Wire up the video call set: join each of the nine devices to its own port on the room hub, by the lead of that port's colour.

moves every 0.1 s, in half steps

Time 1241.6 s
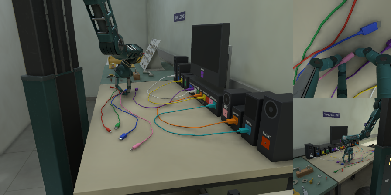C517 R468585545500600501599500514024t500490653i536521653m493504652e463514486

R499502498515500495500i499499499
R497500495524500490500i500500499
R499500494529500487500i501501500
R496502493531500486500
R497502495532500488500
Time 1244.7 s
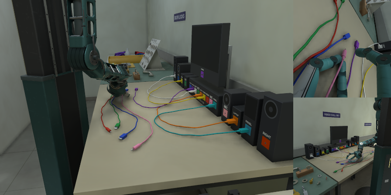C517 R468584543525549583590457499024t500490652i537521652m493504652e445521440

hold
Ri495497502
Rt500502500i494497502
Rt500502499i494497502
Rt500503499i494497502
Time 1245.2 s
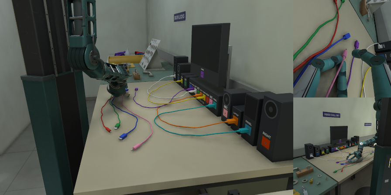C517 R468584543525550583590457499016t500491653i529517656m493504652e445521440

Ri493496501
Rt500502498i492495499m503498497
Ri490494498m504498497
Ri490494497m505497496
Rt500501500i491495498
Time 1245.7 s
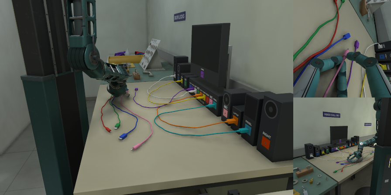C517 R468584543525550583590457499005t500492651i516510655m495503651e445521440

Rt500500501i491495498m501499500
Ri491495498m499501502
Rt500499501i490494496m498501502
Rt500499501
Rt500501500
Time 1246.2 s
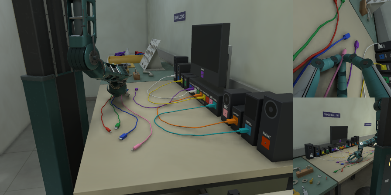C517 R468584543525549583590457499002t500490654i510506654m495503651e445521440

Rt500503499
R500500500t500506497
R500492500
R500486500
R500482500
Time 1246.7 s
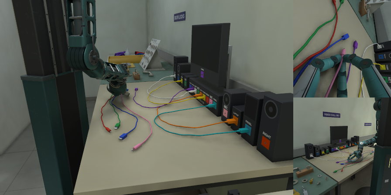C517 R468582543525550583590457499002t500490654i509505654m494503652e445521439

R500482500
R500482500
R500486500
hold
hold
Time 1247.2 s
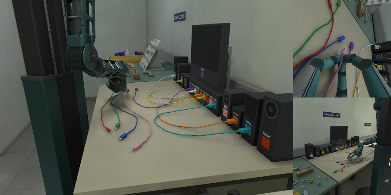C517 R468578543525550583590457499002t500490654i509505654m494503652e444521438

hold
R500488500
R502472499
R509460495500502500500
R521460487502506499500
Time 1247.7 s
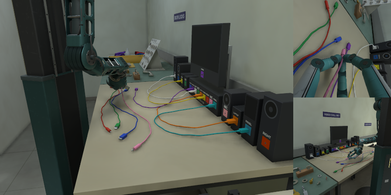C517 R468573542525550583590457499002t500490654i509505654m494503652e443521436

R546474472504516498500
R571494455503524496500
R587502447504528496500
R591502445504528496500
R591504445504530496500
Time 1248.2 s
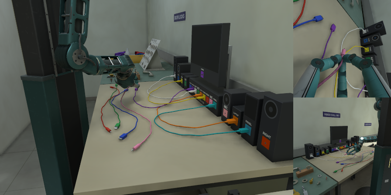C517 R484569533540547579588455482002t500490654i509505654m494503652e435519435

R594504446504530496500
R593504444504530496500
R593504444504530496500
R591502441504530494500
R588502435504532494500
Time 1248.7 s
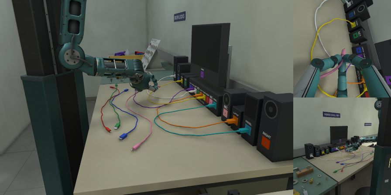C517 R512570516563541566577453456002t500490654i509505654m494503652e432520443

R582498432506532495500
R578496429506532495500
R575494426505532493500
R570494422504532491500
R566494417504534491500
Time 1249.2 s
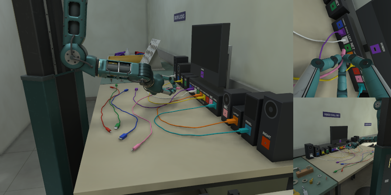C517 R533568497581534548559452434002t500490654i509505654m494504652e434521449

R559496417504536491500
R545502417504538491500
R534506420503538492500
R522510428501534493500
R516514438500530496500
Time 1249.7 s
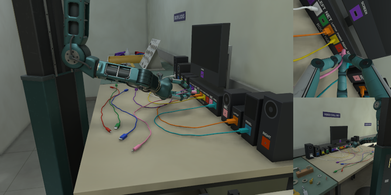C517 R545567475594526521531451418002t500490654i509505654m494504652e434521452

R514522457499522498500
R518528478499512498500
R523532493
R525532501
R522526504
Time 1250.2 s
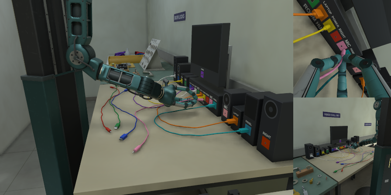C517 R550574469596524511522451416002t500490654i509505654m494504652e440522452

R517518503
R510510502
hold
hold
hold
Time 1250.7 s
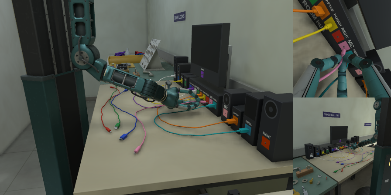C517 R552576469596524511522451416002t500490654i509505654m494504652e443522452

hold
hold
hold
hold
hold
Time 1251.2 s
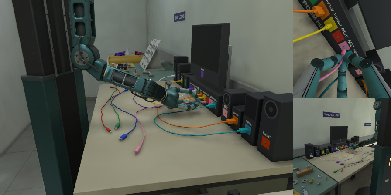C517 R552576469596524511522451416002t500490654i509505654m494504652e443522452

hold
R502504504
R504504507
R507502505
R508502503
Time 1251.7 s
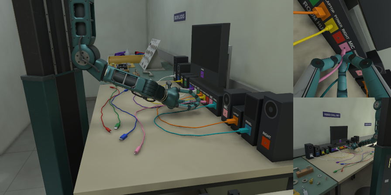C517 R553576470596524511522451416002t500490654i509505654m494504652e444522452

R507504501
R504504500
R504504500
R504504500
R504502500
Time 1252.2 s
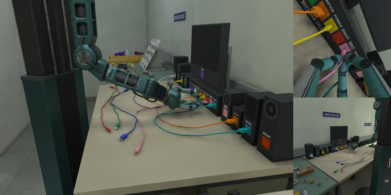C517 R555577470596524511522451416002t500490654i509505654m494504652e445522452

R504502500
R504502500
hold
hold
hold
